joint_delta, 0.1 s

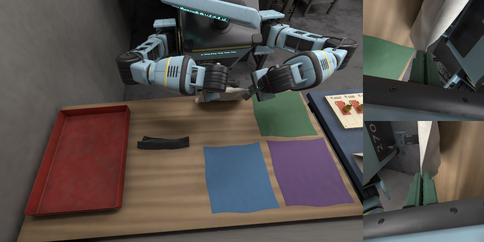R joints 143 26 -89 93 -38 109 -21, 392 -99 1048, -56 -1 -83, 82 14 -56, 3. L joints 141 28 -91 96 -41 106 -2, 393 104 1021, -55 -1 -83, -81 -22 54, 3. Torso joints 326. Base. Camera 863 -209 1597, -51 0 -86, 7 100 -4

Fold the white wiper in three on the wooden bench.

R499488468465484497457502 L486490492468479507475502 B500500500
